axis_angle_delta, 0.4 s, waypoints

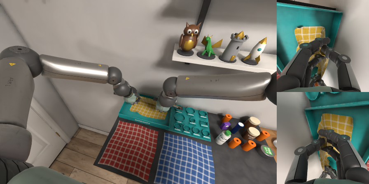R 629 36 92, 55 8 -83, -83 5 -55, 0, tips 0 -4 142, 23 -1 143, 0 13 148, -23 -1 143. L 628 207 91, 55 -8 -83, 84 6 55, 0, tips 0 4 144, 23 7 143, 0 -12 148, -23 7 143. Base. Camera 134 27 651, 69 22 -69, 31 -95 0

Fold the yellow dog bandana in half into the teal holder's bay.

right position: 0.3 0.0 0.3; rotation: 0.66 -0.75 0.01 1.1; thumb: 0.0 0.9 -0.5; index: 0.0 0.0 0.0; middle: 0.0 -1.2 -0.5; ring: 0.0 0.0 0.0
left position: 0.3 0.0 0.2; rotation: -0.38 -0.93 -0.01 1.3; thumb: 0.0 -1.3 -0.7; index: 0.0 0.0 0.0; middle: 0.0 1.4 -0.5; ring: 0.0 0.0 0.0
base: 0.0 0.0 0.0
